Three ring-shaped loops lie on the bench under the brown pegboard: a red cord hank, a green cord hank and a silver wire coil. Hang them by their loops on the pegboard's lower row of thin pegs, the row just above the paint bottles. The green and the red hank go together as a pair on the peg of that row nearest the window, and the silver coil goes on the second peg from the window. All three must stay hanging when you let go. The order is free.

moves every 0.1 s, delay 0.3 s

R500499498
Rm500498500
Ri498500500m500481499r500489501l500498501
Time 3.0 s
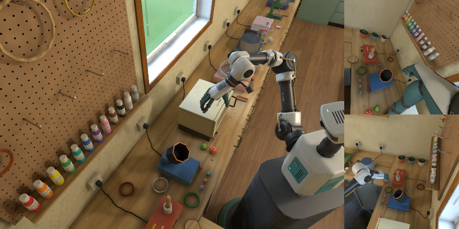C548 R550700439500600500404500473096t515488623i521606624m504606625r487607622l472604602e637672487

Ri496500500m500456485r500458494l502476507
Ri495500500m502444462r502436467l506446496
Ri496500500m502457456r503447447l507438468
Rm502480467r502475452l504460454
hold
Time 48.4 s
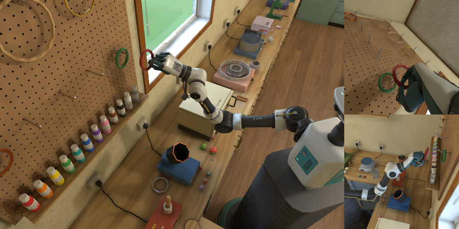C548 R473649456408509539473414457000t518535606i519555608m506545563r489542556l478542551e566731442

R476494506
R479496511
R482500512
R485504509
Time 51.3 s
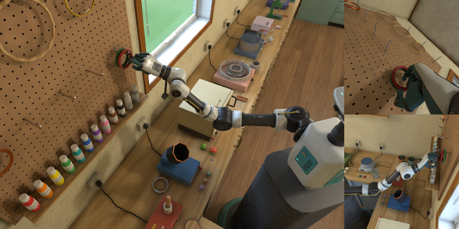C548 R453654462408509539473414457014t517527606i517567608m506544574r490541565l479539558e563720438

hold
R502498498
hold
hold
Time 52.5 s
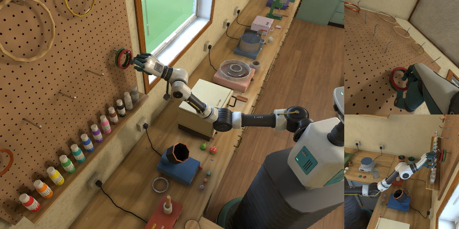C548 R457654459408510539472414457017t517525606i517569608m506544574r490540566l478539559e564726438

R514541471494502489500
R511543472494502489500
R509543473494502489500
R508544474494502489500
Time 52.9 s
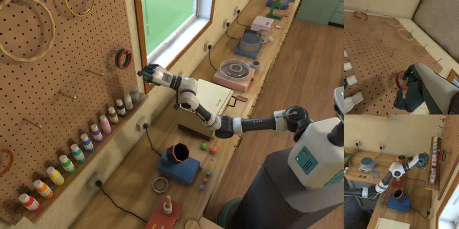C548 R466668448411523540461416463018t517524606i517569608m506544574r490540566l478539559e568739433

R508544475494502490500
R508545475494502490500
R507545476494502489500
R507545477494502489500
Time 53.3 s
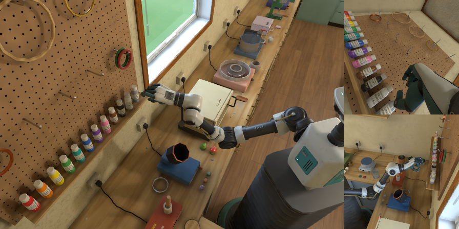C548 R469688437417540539447420472018t517524606i517569608m506544574r490540566l478539559e573749424

R507546476494502490500
R506545477494502490500
R506546477494502489500
R507547477494502489500
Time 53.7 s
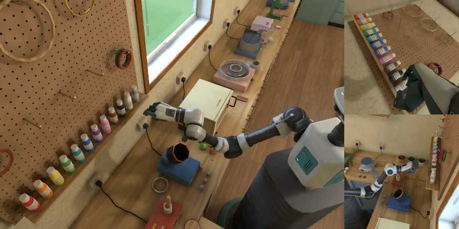C548 R472709427426556537435427481018t517524606i517569608m506544574r490540566l478539559e579757416

R508546478494502490500
R508546479494502490500
R508547479494502489500
R508547479494503489500
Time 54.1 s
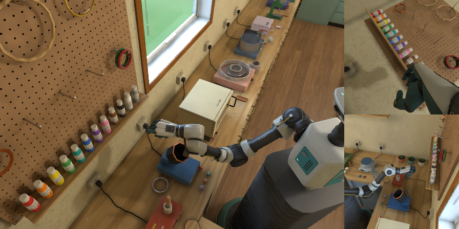C548 R475731417437570534424437489018t517524606i517569608m506544574r490540566l478539559e585763408

R508547480494503490500
R508546480494503490500
R509548480494503490500
R509547481494503490500
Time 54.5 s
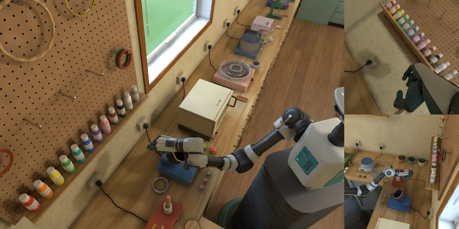C548 R478752408450582529414449498018t517524606i517569608m506544574r490540566l478539559e591766403

R511548483493503489500
R512548484493504489500
R512548487493505490500
R513548490493506490500
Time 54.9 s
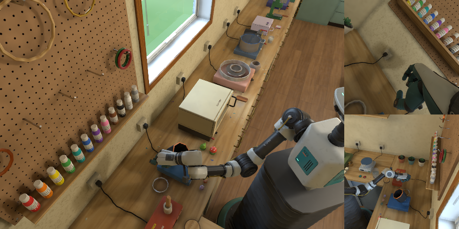C548 R482774400465591523407463506018t517524606i517569608m506544574r490540566l478539559e595768399

R514549493492508490500
R514547496492509491500
R511542500492509492500
R508536503493509492500
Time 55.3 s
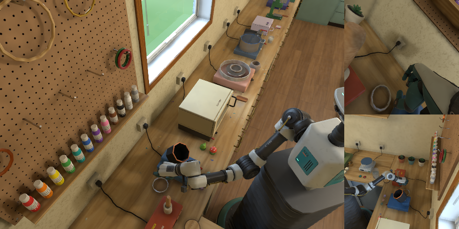C548 R488796394481597514404479517018t517524606i517569608m506544574r490540566l478539559e597770399

R505527504494508493500
R504520504495507495500
R502513504497505497500
R502508503498504498500
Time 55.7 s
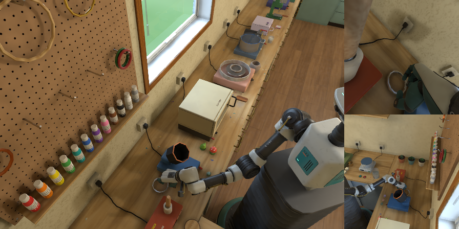C548 R492814394495600505405494532018t517524606i517569608m506544574r490540566l478539559e596770401

R501503502
R501500500
R501498499500500500500
hold
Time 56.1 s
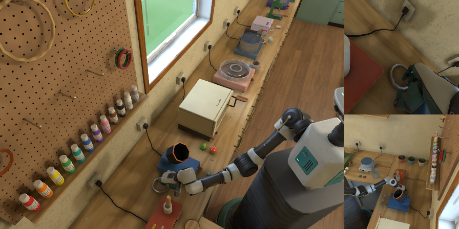C548 R493821396500600500408500539018t517524606i517569608m506544574r490540566l478539559e595769402

R501499500
R501504500
R502509501
R502510500
R501510500
